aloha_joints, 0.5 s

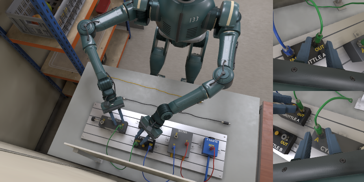R joints 94 49 -109 90 -94 25 9, 629 -192 865, 61 44 -66, 58 -81 0, 30. L joints 86 6 -103 57 -109 31 30, 685 -64 846, 61 -45 -66, -59 -81 1, 30. Torso joints 302. Base. Camera 871 63 1893, -38 -19 -91, -28 96 -8
[1.498, 0.112, -1.791, 1.002, -1.900, 0.534, 0.522, 0.28, 1.643, 0.859, -1.909, 1.564, -1.636, 0.441, 0.153, 0.28, 0.302, 0.000, 0.000, 0.000]

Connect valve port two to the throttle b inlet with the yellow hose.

[1.693, 0.309, -1.844, 1.402, -1.753, 0.830, 0.422, 0.28, 1.837, 1.024, -1.956, 1.772, -1.548, 0.791, -0.045, 0.28, 0.302, 0.000, 0.000, 0.000]
